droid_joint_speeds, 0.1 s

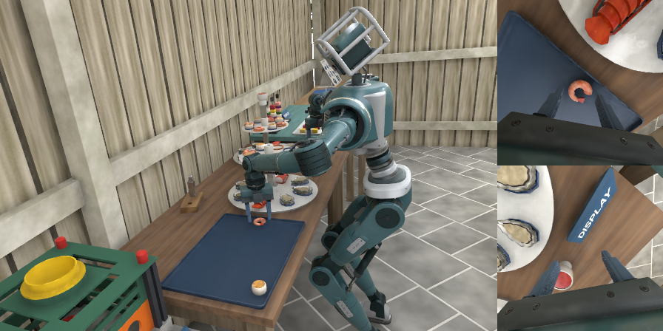R joints 83 99 -91 135 -95 82 -100, 276 -377 869, 1 1 -100, -70 -71 -2, 78. L joints 95 88 -113 124 -100 74 -27, 322 379 814, 0 -1 -100, -89 -45 0, 60. Torso joints 336. Base. Camera -141 1450 1446, 39 -86 -35, -92 -37 -10

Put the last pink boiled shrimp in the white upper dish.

[0.00, 0.00, 0.00, 0.00, 0.00, 0.00, 0.00, 0.29, -0.07, -0.03, -0.04, -0.04, -0.06, -0.10, 0.01, 0.46, 0.000, 0.000, 0.000, 0.00]
